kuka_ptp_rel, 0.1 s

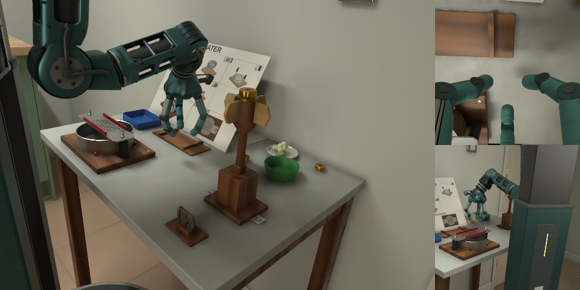R joints -19 -16 122 36 -88 117, 280 137 88, 1 0 -100, -6 -100 0, 45, tips 0 -30 153, 26 15 152, -27 15 152. Torso joints 764. Base. Camera 94 -631 411, 32 85 -42, 94 -32 7

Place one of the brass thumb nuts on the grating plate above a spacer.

GRIP(45.1)
SET_torso({t1 -8.9})
